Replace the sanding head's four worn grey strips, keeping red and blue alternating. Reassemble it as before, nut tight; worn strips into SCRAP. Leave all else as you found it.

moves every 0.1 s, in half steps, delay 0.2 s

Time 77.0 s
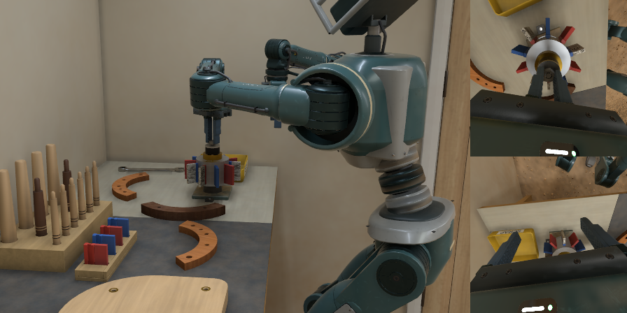C514 R534576650500600500505500400110e589539698 L486589644501600500586499450018e488540569

L499500498498378501500
L501500497498378501500
L501500497498380501500e500494500
R500500500 L501500497498378501500
L502500499498378501500
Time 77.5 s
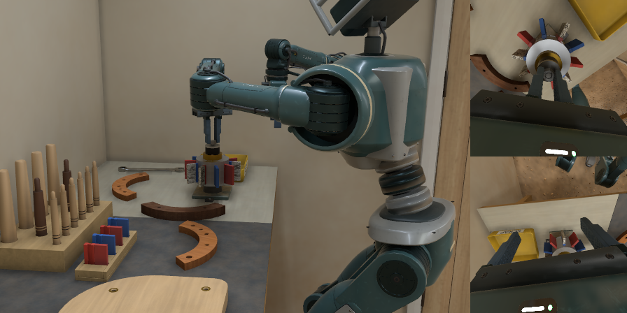C514 R534576650500600500505500400110e589539698 L486589644501600500584499554018e488540569

L502500499500378500500
L502500499500378500500e499498498
L502500499500380500500
L502500499500378500500
L502500499498378501500e502496499
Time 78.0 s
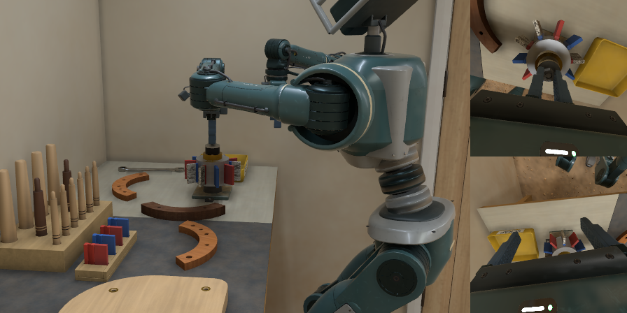C514 R534576650500600500505500400110e589539698 L486589644500600500489500599018e488540569

L500500500498380501500
L500500500500388500500
L500500500500424500500
L500500500500466500511
L500500500500490500500
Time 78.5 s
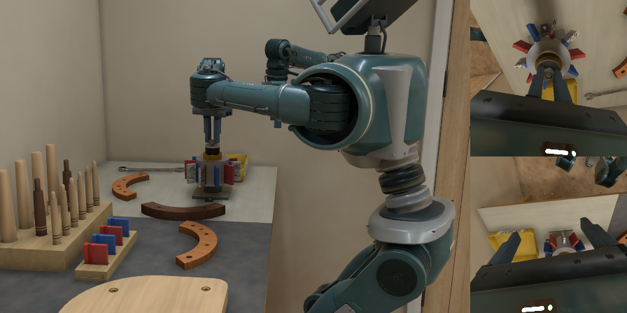C514 R534576650500600500505500400110e589539698 L486589644500600500408500540018e488540569

hold
hold
L500500500500506500500
L500500500500538500500
L500500500500574500500e500494500
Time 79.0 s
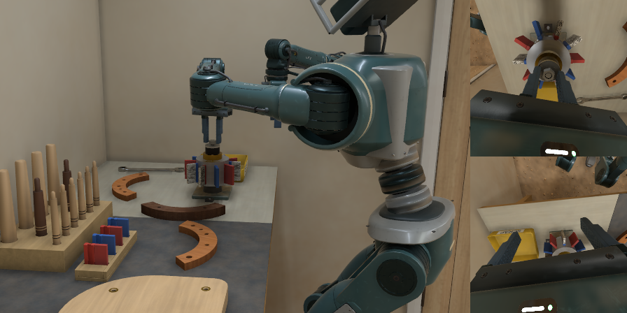C514 R534576650500600500505500400110e589539698 L486589644500600500405500533029e488540569

L500500500500600500500
L500500500500612500500
L500502500499620498500
L500500500499622498500e501498497
L500500500502622499500
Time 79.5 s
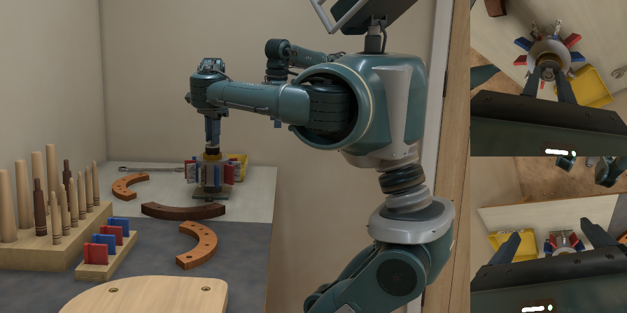C514 R534576650500600500505500400110e589539698 L486589644500600500456500590029e488540569

L500500500502622499500
L500500500500620500500
L500500500500620500500e501494502
L500500500500622500500
L500498500500620500500
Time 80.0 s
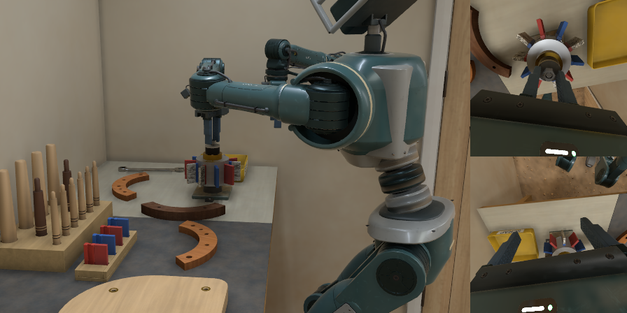C514 R534576650500600500505500400110e589539698 L486589644501600500561499579029e488540569

L500500500499622498500
L500502500499622498500e502496503
L500500500500620500500
L500498500502620499500
L500502500500622500500
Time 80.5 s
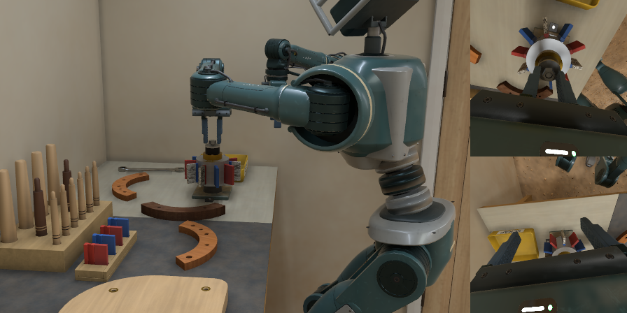C514 R534576650500600500505500400110e589539698 L486589644501600500598499481029e488540569

L500500500500620500500
L503500501500606500500e501496502
L500500500500588500471
L498500501500552500500
L500500500
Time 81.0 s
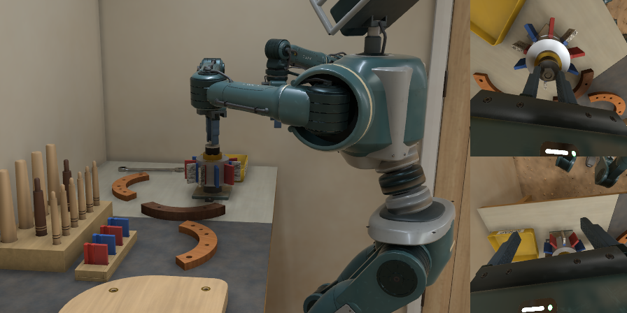C514 R534576650500600500505500400110e589539698 L486589644501600500534499406029e488540569

hold
hold
hold
L502500499500494500500
L502500499500464500500
L502500499500428500500
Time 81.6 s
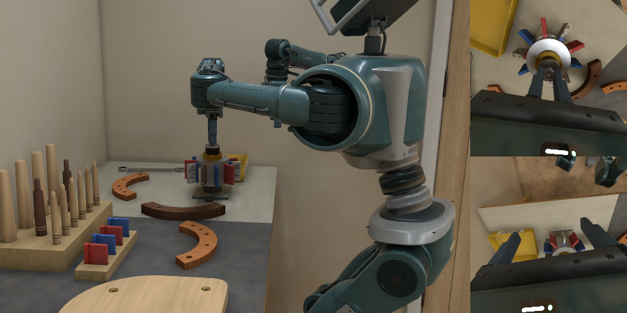C514 R534576650500600500505500400110e589539698 L486589644500600500519499402018e488540569

L500500500500400500500e500494500
L500500500500386500500
L500500500500380500500
L500500500500378500500
L500500500498378501500e501498497
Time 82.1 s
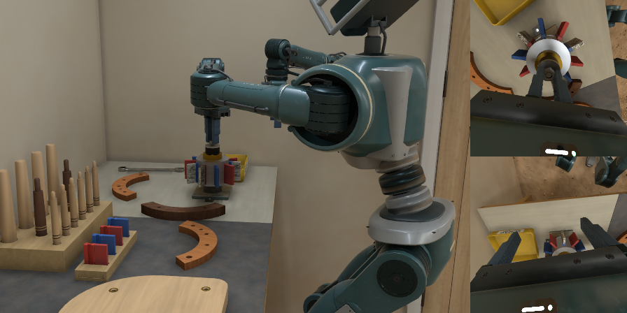C514 R534576650500600500505500400110e589539698 L486589644501600500576499435018e488539569

L500500500498378501500
L500500500498378501500
L500500500500380500500e499498503
L500500500499380503500
L500500500498378501500
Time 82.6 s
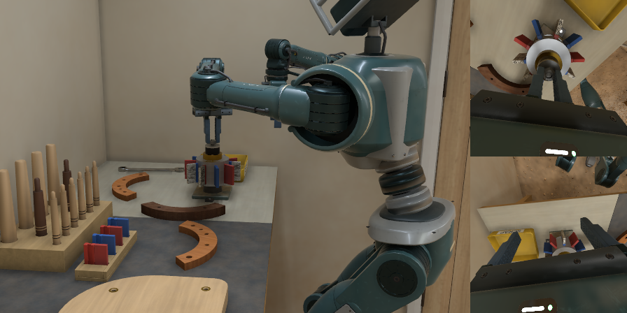C514 R534576650500600500505500400110e589539698 L486589644501600500592499540018e488540569

L500500500500378500500
L500500500500378500500e499498498
L500500500498378501500
L500500500498380501500
L500500500500386500500e500494500
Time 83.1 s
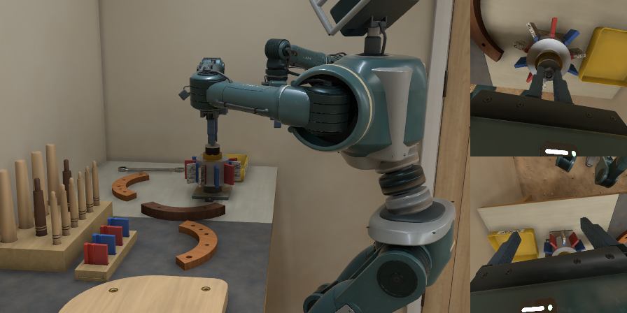C514 R534576650500600500505500400110e589539698 L486589644501600500506500600018e488540569

L500500500501398502500
L499496498500436500500
L500492500500474500500
hold
L500498500
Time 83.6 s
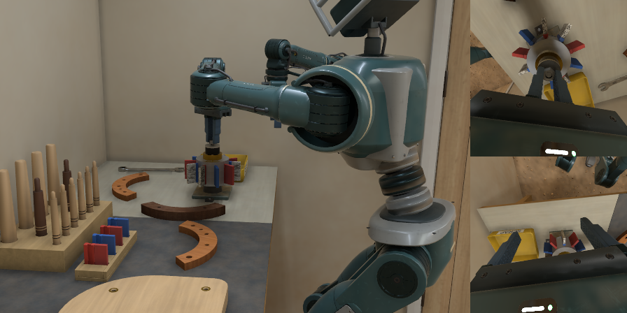C514 R534576650500600500505500400110e589540698 L486588644500600500425500566018e488539569

hold
hold
R503500501502510499460
R505500504503526501460 L499496498
R511500507507556503460 L503476493500502500500
R518500510510586505460 L507460481500506500500
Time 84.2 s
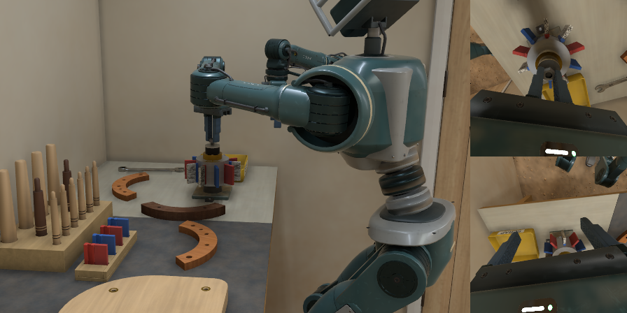C514 R534576650500600500502500400109e589539698 L486588644500600500423500564018e488539569

R521498511511604507460 L522474451500516500500
R522500512512610512460e520472502 L536508421500524500500
R522500512511608514460e524462501 L545548402499530498500
R521502511509600515460e520476502 L551578391497532499500
R514522508506576513466e514500503 L553596388497534499500
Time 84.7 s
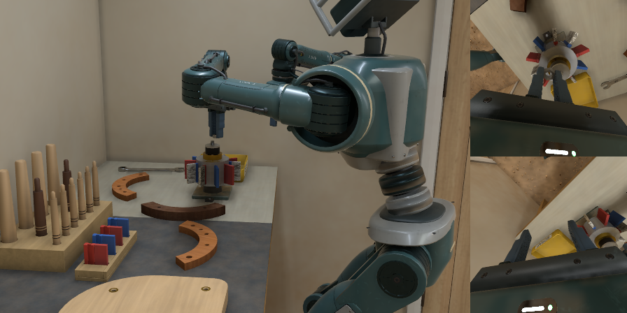C514 R538576653498599510432506427064e592536699 L490583634500600501430499572018e482537560

R509538506502546508500 L552604390499532498500
R504530502502522503500 L544604407499528498500
R501512502 L534604430499522498500
R500502500500500500500 L520600460499512498500
L509594485
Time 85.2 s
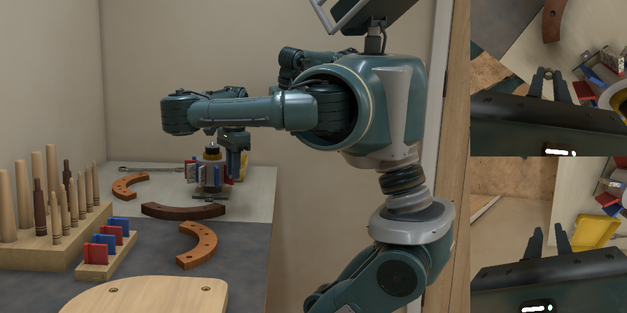C514 R542581655497598517403501477021e596535699 L503607607499600500453500588018e475550537

L501570497500502500500e507528503
L500542500501502502512
L498518501501500502500
hold
L500500500
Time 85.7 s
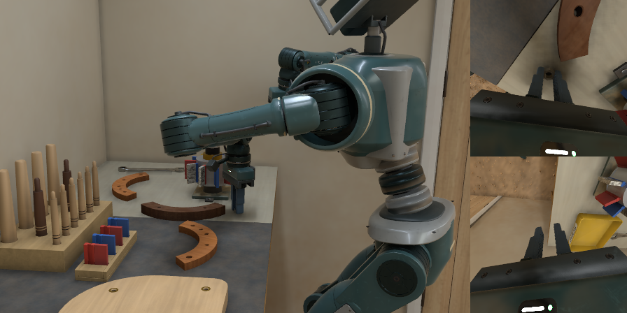C514 R542582655497598517403501477021e596535699 L505628602500600500459500591020e476560534

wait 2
L500498500
L500490500
L500476500
L500448500
L498420501
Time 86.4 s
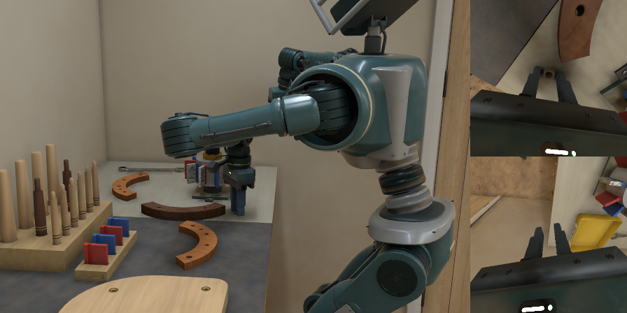C514 R542582655497598517403501477021e596535699 L505628602499600500458500591030e476560534

L498404504
L495400510500502500540
L483398534499504498540e499440529
L470398563499508498540
L460402588500512500540
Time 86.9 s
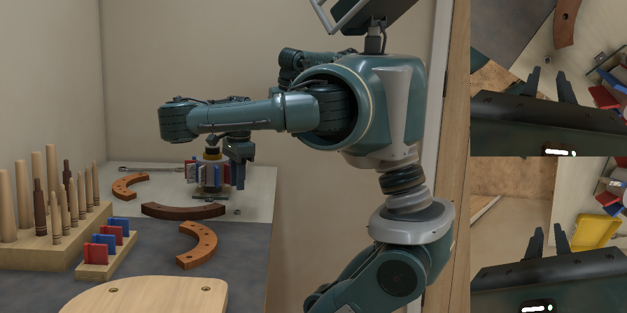C514 R542582655497598517403501477021e596535699 L505608602499600500459499591030e474551534

L453410604500514500540
L448436610500516500540
L448464610500516500540
L453490599500514500535
L461502585501510502500
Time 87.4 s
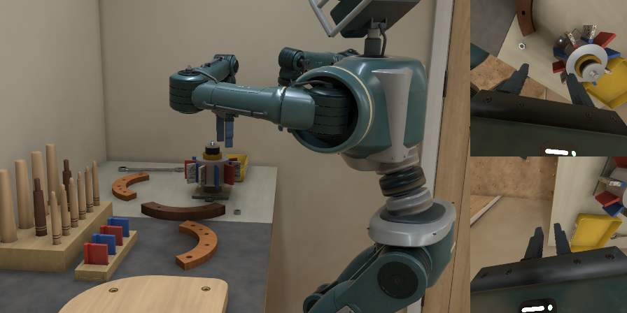C514 R542582655497598517403501477021e596536699 L495583625501600500469500595075e479538552

L471516553501506502500
L484522524502504503500
L493518507
L499508503501500502500
hold
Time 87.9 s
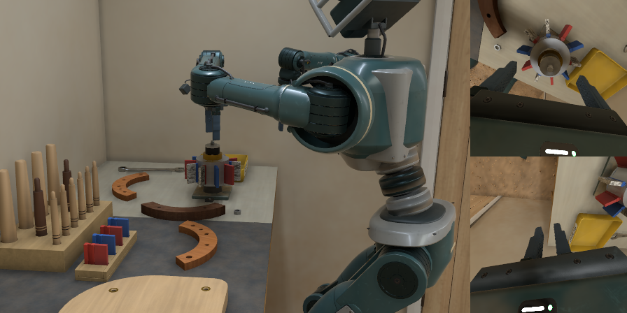C514 R542582655497598517403501477021e596536699 L486584643501600500477501597110e488538569

hold
L498508501
L499518503
L502538503501500502500
L501556502
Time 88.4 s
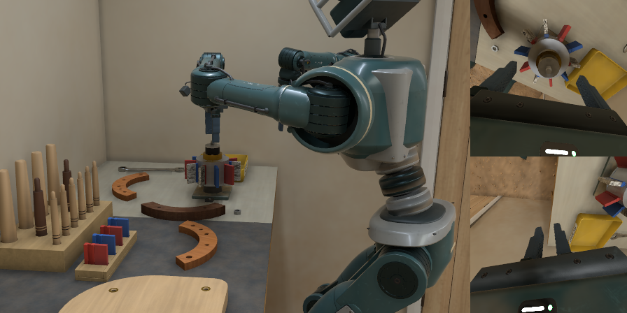C514 R542582655497598517403501477021e596536699 L486585644500600500477500597110e488538569

L500566500
L500564500
L500544500
L500524500500500500477
hold
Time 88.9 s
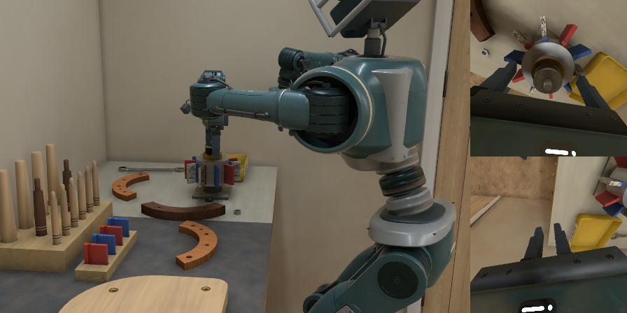C514 R542582655497598517403501477021e596536699 L486599644499600500477500597110e488546569

L500504500
hold
hold
hold
L498500501
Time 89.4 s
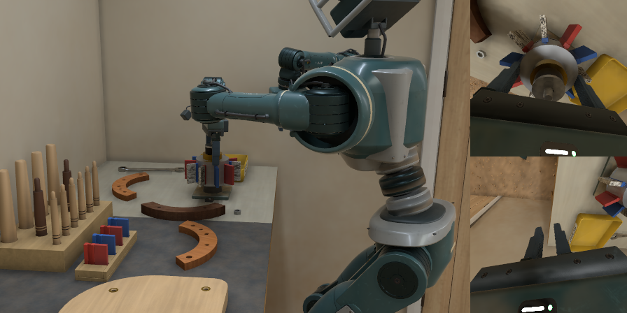C514 R542582655497598517403501477021e596536699 L486602644500600500477500597097e488548569

L498494501
L498484501
L498462501
Re500500500 L499438503e500462500
L499422503
L500418500
L503432486
L511448468
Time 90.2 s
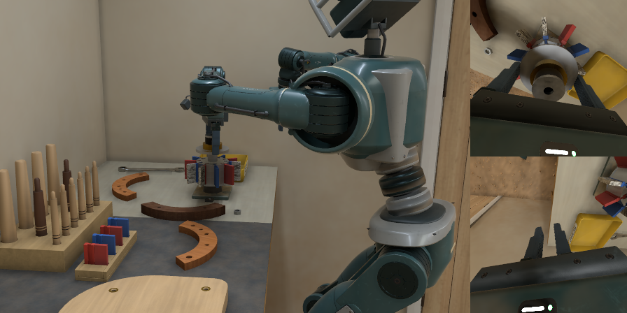C514 R542582655497598517403501477021e596536699 L486593644500600500477500597097e488542569

L520470441
L528488419
L531504406e459504417
R499500498 L531516401e464508414
R488500500 L533538400e469522416
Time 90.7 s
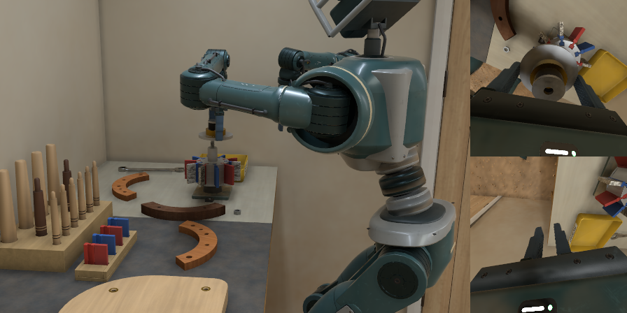C514 R542582655497598517403501477021e596536699 L490582633499600501477499597097e482538559

R472500503 L533558400e474534412
R439500507 L534572399e483540414
R410500511 L533576400e489544417
R388498513 L533576400499500498500e494538414
R382500514 L534576402
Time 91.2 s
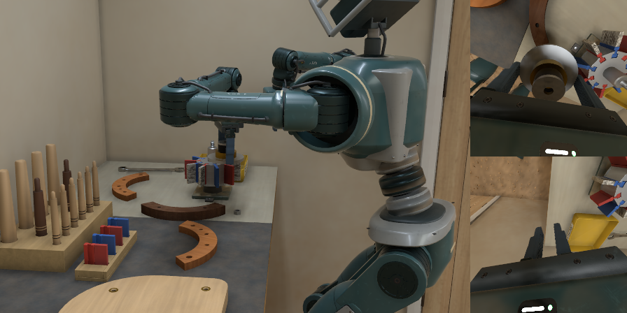C514 R535582656497599517403501477021e591536698 L498594607499600501477499597097e474545535

R379500513 L532576407499500498500
R379502513 L530574418
R377512514 L520574441
R382526514502500503500 L512570467
R404550512 L504556488
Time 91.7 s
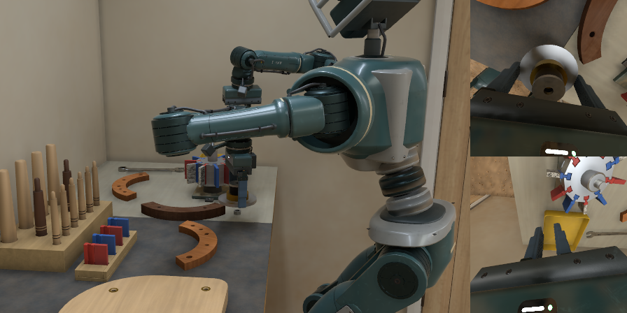C514 R504582659497599517403501477021e569536690 L506615582499600500477500597097e475556514

R430566508 L501536497
R461550505 L500516500
R485520502
hold
L501498502
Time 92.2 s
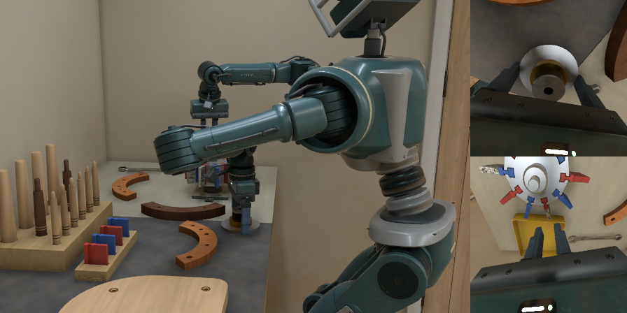C514 R482594662497598518403501477021e554541679 L507629577500600500477500597097e476563510

hold
L500498500
R500502500 L500502500500500500513
R502508496499500498500
R505518492
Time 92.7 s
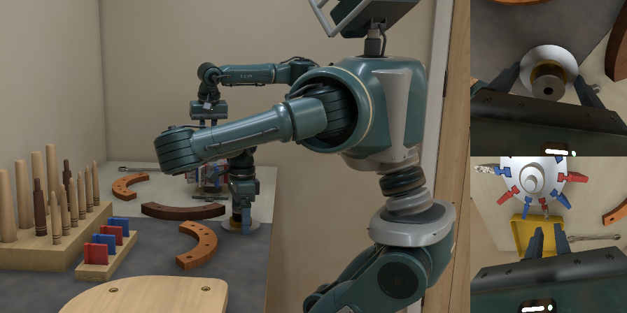C514 R482594662496598518403500477021e554541680 L508629577499600500477500597098e476563510

R504538495
R502556499 L500498500
R500560500 L500490500
R500554500 L500476500e496482500
R500534500 L499448498e494466501
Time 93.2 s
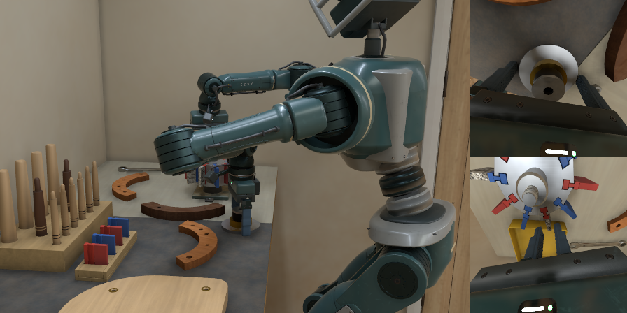C514 R483603661497598517403501477021e554545680 L508629577500600500477500597110e476563510

R500516500500500500479 L496422498500502500460
L489408493499516498460
L476408484499536498460
L457428472500564496460
L439454462501586494460
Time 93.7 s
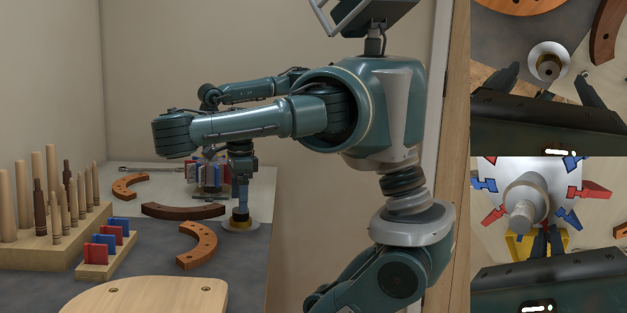C514 R482609661497598517403501477008e554548679 L506611576500600500485500599097e475554509

R500492500 L432478458501598494460
R500484500 L432492458501600494460
R500466500 L432498458502600496460
R500442500 L433502456504600495465e522490451
R499426503 L433502456506600494500
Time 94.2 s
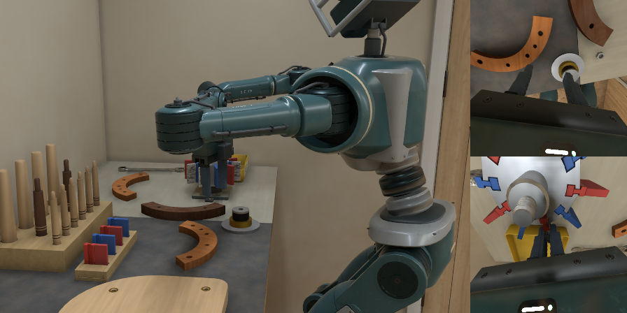C514 R482607661497598517403501477007e554548679 L490602566505600500561497579052e479547493

R499428506498500501500 L431500456506602494500
R499438514499502503500 L430500454507604496500
R498460543502506508500 L431500456509604495500
R495482571502510515500 L431500456509604495500
R493496596503514520500 L429500457510604494500
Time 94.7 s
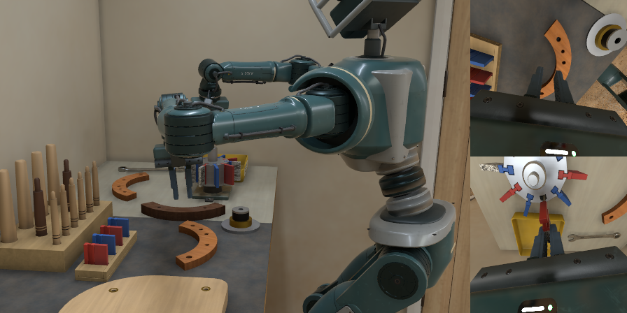C514 R482590663495598517402499478007e555540680 L471602554509600500600491499021e485547482

R493500607501514521500 L429500457513604494500e502494496
R493500610502514522500 L430500454513604494500
R494502612500516523500 L430500454513604494500
R492516613500516523500 L432500458513602494500
R491540616500516523500 L433500459516598495500
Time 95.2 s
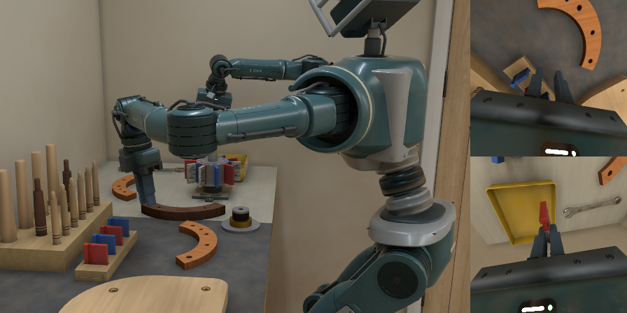C514 R480589690480596520402482490007e565540688 L452602542515599499557491418021e486546480

R494566605501514521500 L446500465514580496500
R497586579501510516500 L468500478508550498500
R496594547500506512500 L486500492503524501500
R498590520
R499568503 L500500500500502500500
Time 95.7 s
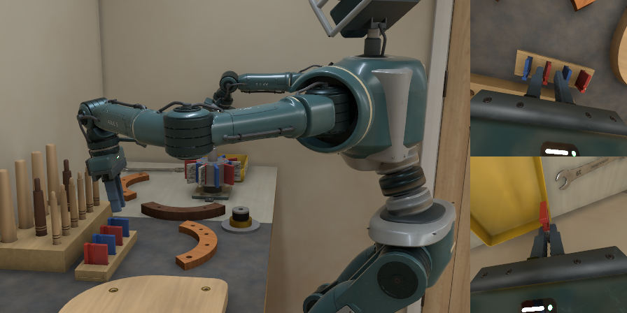C514 R479604715466591523407465502007e572549692 L439602534518598499493500400021e484547483

R499538498
R499516498 L500500500
hold
hold
hold
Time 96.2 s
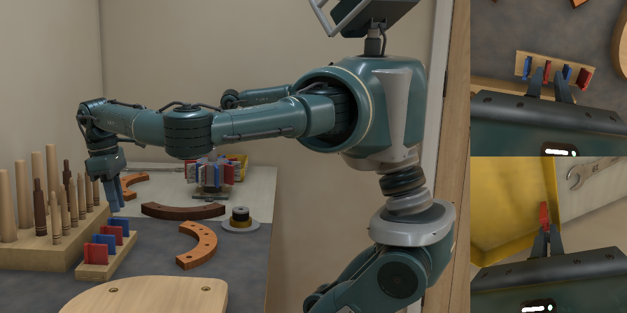C514 R479617717465591523407463503007e571556691 L439602534518598499491500400021e484547483

hold
R500500500500500500517 L496506498
L494518494501500502500
L496538493
R502496499 L500556496e502512499
R507478493 L500562500e499508503
R516462488499502498500 L500556500e497514507
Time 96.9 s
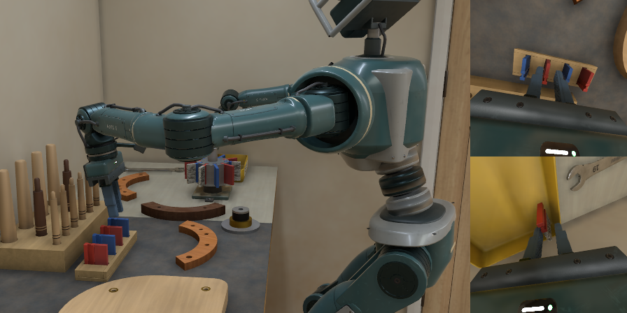C514 R479617717465591523407463503024e571556691 L438606533517599499491501400021e484549483

R521466477485514488500 L500534500e499508503
R520480464472526473500 L500516500500500500479e499504503
R520498452461538460500
R521504447460544454500
R516508462473532467500
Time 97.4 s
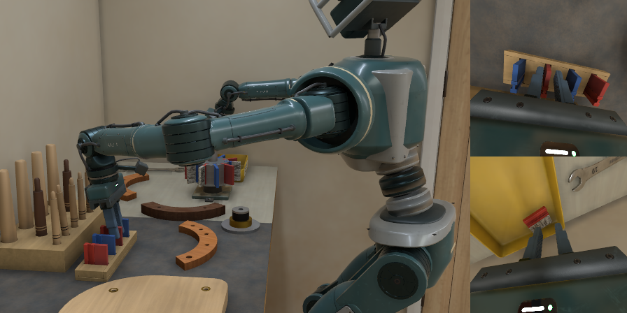C514 R483610712475595517405473515024e570552691 L438618533517599499491500400017e484551484

R506504482489514486500
L500490500
L500476500
L501448502
L502422508500496500500
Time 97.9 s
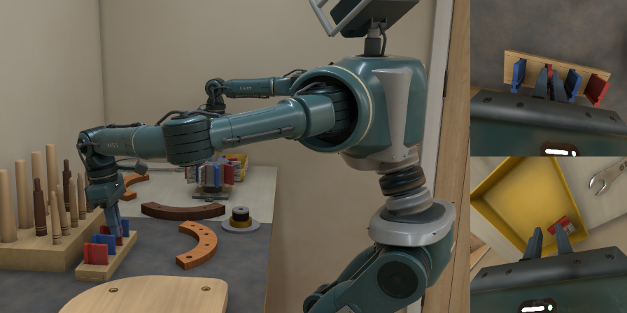C514 R486611704500600500408500539024e557551682 L438617533517599499491500400007e484551484

L510404531498486501500
L520398558498476504500
L528396588498464504500
L535398607498456504500e475464551
L539408617498452504500e472460564
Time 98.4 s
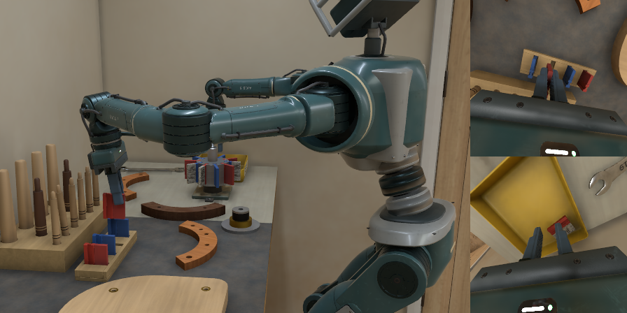C514 R486611704500600500408500539024e558551682 L440597539515599500501500400007e483546485

L541424616498450504500e475464567
L539452617500450504500
L538476615500450504500
L539494617501450502500
L539500617501450502500e488486580
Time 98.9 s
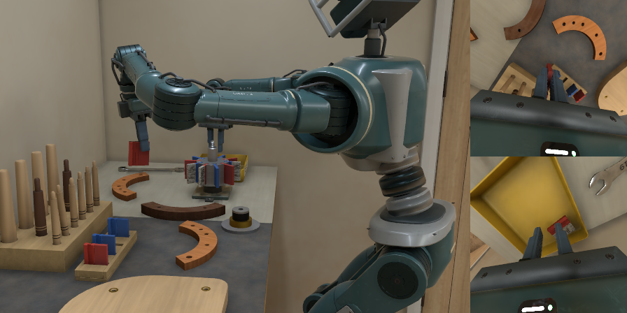C514 R486611704500600500408500539024e558551682 L450575569511599504542499409007e477537501

L538502615502450503500
L538500615502450503500
L539500617503450501500
L538500615503450501500
L539500617506450501500e516488598
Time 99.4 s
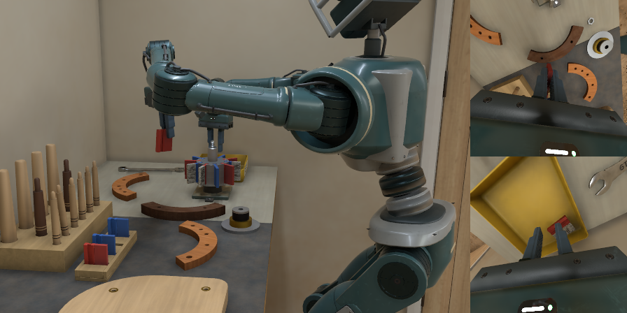C514 R486611704500600500408500539024e558551682 L461574600506599508578500437007e474534524

L538500615506452501500e524484596
L538500615506452501500
L539500617504450500500
L539500617506450499500
L537504613506452499500
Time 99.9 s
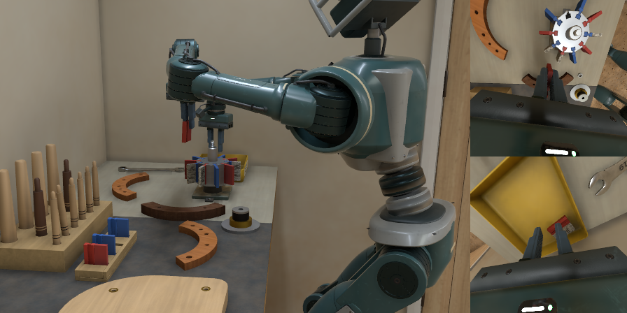C514 R486611704500600500408500539024e558551682 L471574631501599513597502477007e479531550

L533520604507456500500
L527542586506464499500
L516566553504476500500e537528548
L505580523
L499562506
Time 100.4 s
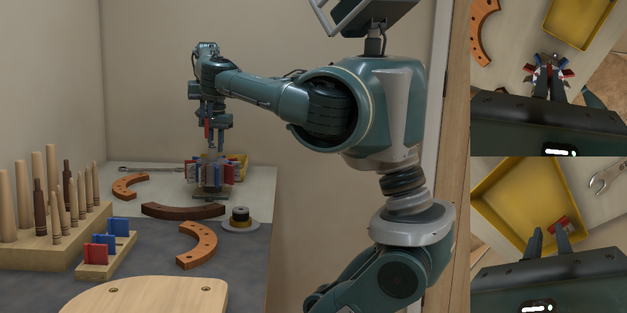C514 R486611704500600500408500539024e558551682 L481578659497599517598500518007e495534576

L500536500
L501514497500500500500
L499504498
hold
hold
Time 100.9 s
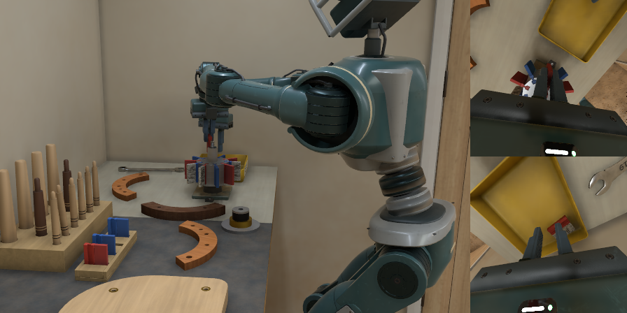C514 R486611704500600500408500539024e558551682 L482592662496598517597500523007e496540578

L502504499
L502508499502500499500
L502514499
L500514500
hold
